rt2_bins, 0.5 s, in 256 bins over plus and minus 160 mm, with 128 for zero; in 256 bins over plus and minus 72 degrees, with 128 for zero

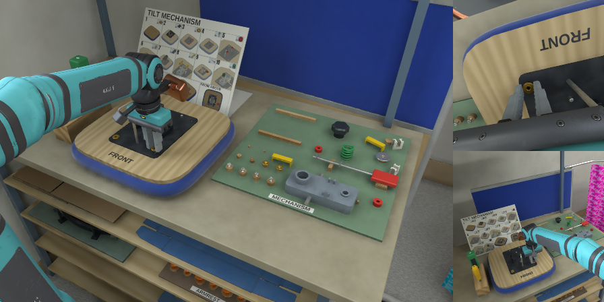R 453 -241 85, 0 0 -100, 70 71 0, 19. Base. Camera -415 -235 739, 76 -18 -63, -24 -97 -1

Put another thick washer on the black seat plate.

0 128 128 123 128 128 129 218 128 128 128
